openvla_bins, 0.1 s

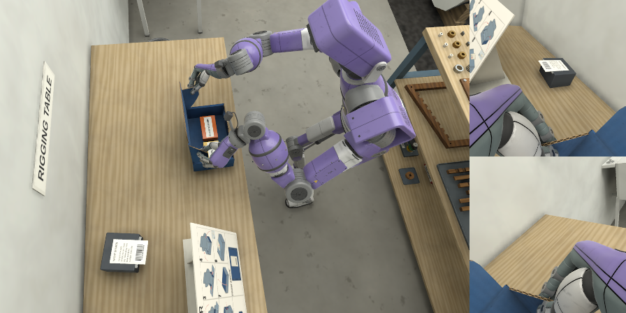R -158 -244 1250, -56 73 38, -56 -68 47, 0, tips 14 38 125, 21 50 125, 5 52 125, -14 53 122. L -113 -9 1154, -71 -4 71, 25 -95 20, 0, tips 14 -37 124, 20 -49 124, 4 -52 124, -13 -53 122. Base. Camera 2108, 6 -39 -92

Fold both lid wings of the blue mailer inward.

132 134 125 130 124 120 0 128 121 130 128 131 129 128 131 129 127 129 129 129 122 130 124 131 135 1 128 135 130 129 124 129 128 126 128 127 126 129 128 128 128
